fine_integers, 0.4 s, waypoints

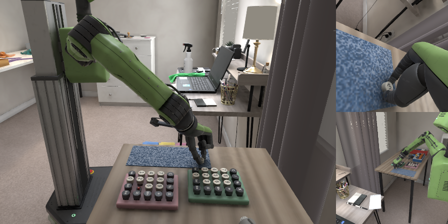R 492 -502 18, 22 -17 -96, 64 77 1, 6, tips 15 31 124, 16 60 126, 7 44 68, -10 40 60. Base. Camera 335 -1141 434, 7 93 -37, 100 -7 1
49229,-50231,1845,9832,26994,-1296,623,1502,3061,12443,1550,6017,12569,653,4351,6818,-977,4049,6022,0,0,0

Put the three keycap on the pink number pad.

49305,-50338,3967,9846,26993,-1328,0,1700,4252,12046,1747,4791,12185,658,4358,6381,-977,4149,5722,3,-1,2
